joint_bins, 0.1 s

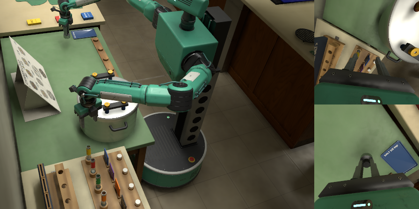R joints 93 73 -108 73 -85 76 -145, 566 -656 93, 0 -1 -100, -58 -82 0, 21. L joints 121 43 -124 88 113 -79 -34, 649 305 266, 1 0 -100, -94 -34 -1, 56. Torso joints 587. Base. Camera 852 1258 1392, -34 -61 -71, -92 37 12

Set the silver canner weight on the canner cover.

131 129 131 144 125 133 143 1 128 128 128 128 128 128 128 131 128 128 128 128
